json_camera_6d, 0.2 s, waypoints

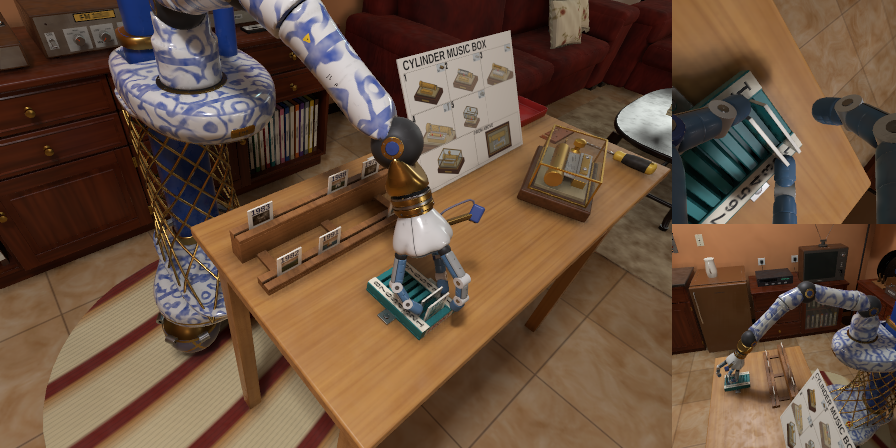R 162 117 626, 30 92 26, -40 37 -84, 53, tips 0 -36 146, 27 16 146, -31 19 147. Base. Camera 555, 7 -74 -67
{"arm": {"position": [0.162, 0.117, 0.626], "rotation": [0.864, -0.149, -0.481, -0.403, 0.369, -0.838], "gripper": 0.053, "thumb": [0.000, -0.036, 0.146], "index": [0.027, 0.016, 0.146], "middle": [-0.031, 0.019, 0.147]}, "base": [0.000, 0.000, 0.000]}

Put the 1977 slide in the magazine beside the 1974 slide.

{"arm": {"position": [0.162, 0.117, 0.626], "rotation": [0.863, -0.149, -0.482, -0.403, 0.369, -0.837], "gripper": 0.038, "thumb": [0.000, -0.033, 0.146], "index": [0.027, 0.016, 0.146], "middle": [-0.029, 0.014, 0.146]}, "base": [0.000, 0.000, 0.000]}
